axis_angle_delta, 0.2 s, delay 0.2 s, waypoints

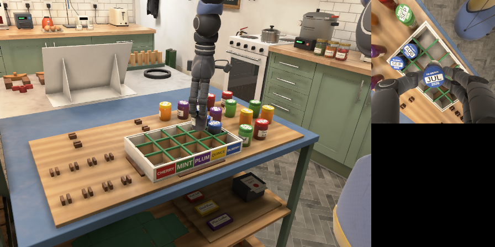R 335 -676 175, 1 0 -100, 23 97 0, 40, tips 0 -32 176, 15 31 178, -15 30 178. Base. Camera 424 172 525, -5 -90 -43, -100 3 5

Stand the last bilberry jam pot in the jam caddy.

position: -9.0 -0.7 -1.0; rotation: 0.48 0.87 -0.09 0.5; gripper: 2.5; thumb: 0.0 2.1 -0.7; index: 0.0 -1.7 -0.5; middle: 0.0 -1.7 -0.5
base: 0.0 0.0 0.0
